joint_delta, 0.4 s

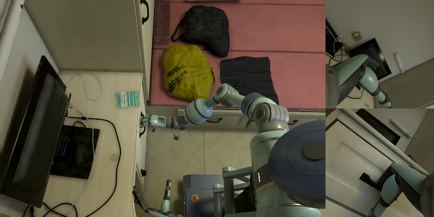R joints 23 44 -70 60 -88 -49 160, 579 -401 618, 76 -3 -65, 65 -5 76, 69, tips 17 -29 115, 21 56 126, 4 54 124, -13 56 122. L joints 18 13 -12 137 38 -52 94, 492 39 1136, 21 -96 17, -98 -20 5, 96, tips 15 12 123, 21 -106 124, 4 -106 125, -13 -107 122. Torso joints 365. Camera 444 273 2237, 2 -44 -90, -100 -3 0

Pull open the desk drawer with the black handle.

R486490494480485482518504t500500500i500500500m499508503r500500500 L500500500501499499500500
